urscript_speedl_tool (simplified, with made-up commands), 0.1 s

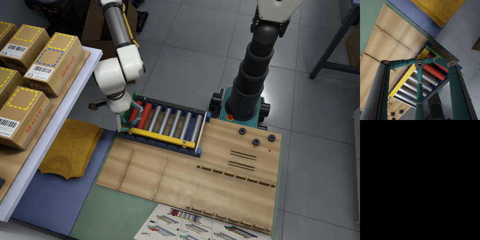R -207 855 465, 1 100 0, 16 0 99, 23, tips 0 -18 199, 15 9 199, -16 9 198. Base. Camera 1765, -1 87 49, 100 2 0

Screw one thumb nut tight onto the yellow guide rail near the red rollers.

speedl(in_tool([0.001, -0.008, 0.011, 0.00, 0.00, 0.00]), a=5)
rq_move(243)
set_thumb([0.000, 0.000, 0.000])
set_index([0.000, 0.000, 0.000])
set_middle([0.000, 0.000, 0.000])
set_base([0.000, 0.000, 0.00])
